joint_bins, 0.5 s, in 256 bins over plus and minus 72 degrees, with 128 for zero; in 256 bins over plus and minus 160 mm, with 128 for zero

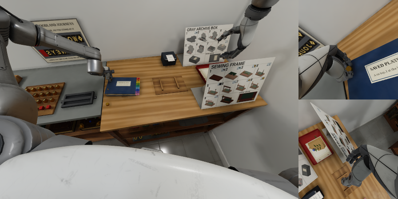R joints 110 69 -106 86 -69 78 -9, 666 -275 1235, 54 36 -76, -53 -55 -64, 60, tips 12 13 134, 25 88 135, 7 89 136, -11 89 131. L joints 91 68 -124 97 -134 37 -80, 626 405 932, 0 1 -100, -94 -33 0, 15, tips 16 -35 133, 26 -65 135, 6 -67 135, -11 -46 60. Torso joints 826. Base. Head 9 57. Camera 126 10 1511, 53 9 -84, 16 -99 0

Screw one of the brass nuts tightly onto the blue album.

128 128 128 128 128 128 128 146 128 128 128 128 128 128 128 128 128 128 128 128 128 124 130 127 136 145 144 47 129 137 130 129 124 129 128 121 130 128 128 128 129 128 128 128 128 128
